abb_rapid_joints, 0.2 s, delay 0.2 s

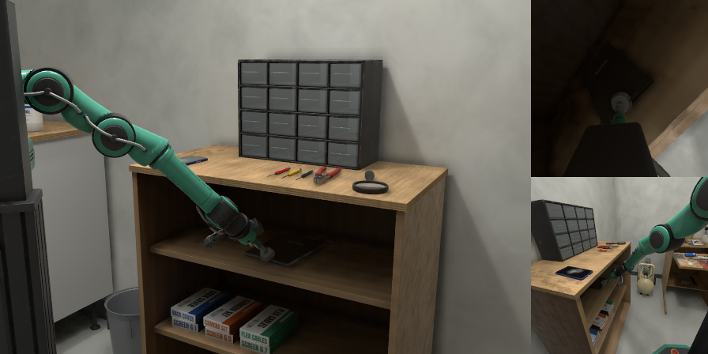R joints 88 90 26 20 88 29 -70, 212 -686 617, 50 -58 -64, -83 -11 -55, 40. Torso joints 655. Camera -1163 -308 1170, 94 -25 -22, -26 -97 0
MoveAbsJ [88.3,90.3,26.0,19.9,88.0,29.0,-69.9], vmax, fine, tool0;
g_MoveTo 40.0;
Set_torso [655.5];

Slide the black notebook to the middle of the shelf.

MoveAbsJ [87.5,94.2,20.8,19.5,86.1,28.3,-66.8], vmax, fine, tool0;
